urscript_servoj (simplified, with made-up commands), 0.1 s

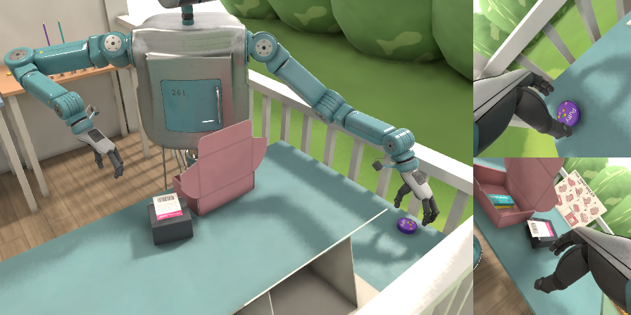R joints 48 85 -60 135 78 -43 -6, 349 -249 937, 0 0 -100, 57 82 0, 66, tips 15 6 125, 21 87 126, 4 88 126. L joints 21 47 15 62 34 -57 7, 462 669 827, -1 -1 -100, -81 -59 1, 80, tips 15 1 124, 21 -94 125, 4 -94 125. Torso joints 318. Base. Camera 1358 136 1628, -84 1 -55, 2 100 -2
right: servoj([0.8441, 1.4769, -1.0512, 2.3602, 1.3553, -0.7501, -0.1052])
right: rq_move(79)
right: set_thumb([0.015, 0.006, 0.125])
right: set_index([0.021, 0.087, 0.126])
right: set_middle([0.004, 0.088, 0.126])
left: servoj([0.3613, 0.8164, 0.2675, 1.0821, 0.5992, -0.9983, 0.1255])
left: rq_move(43)
left: set_thumb([0.015, 0.001, 0.124])
left: set_index([0.021, -0.094, 0.125])
left: set_middle([0.004, -0.094, 0.125])
set_torso([0.318])
set_base([0.000, 0.000, 0.0000])

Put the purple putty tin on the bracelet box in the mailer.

right: rq_move(77)
right: set_thumb([0.015, 0.005, 0.125])
left: servoj([0.3718, 0.7934, 0.2531, 1.0252, 0.5890, -0.9351, 0.1057])
